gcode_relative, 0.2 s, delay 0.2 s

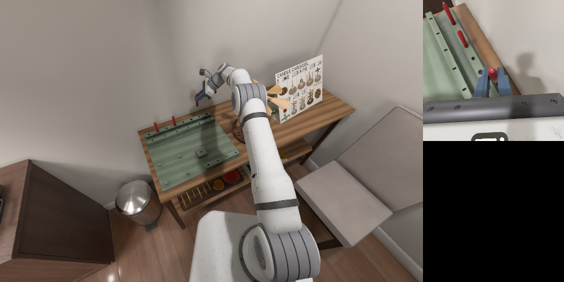R 768 333 159, -4 68 -73, 99 15 8, 13. Camera -2 159 776, 61 7 -79, 12 -99 0

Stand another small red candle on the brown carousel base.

G91 G1 X26.8 Y-39.8 Z27.6 A-0.8 B0.1 C-6.9 S8.3
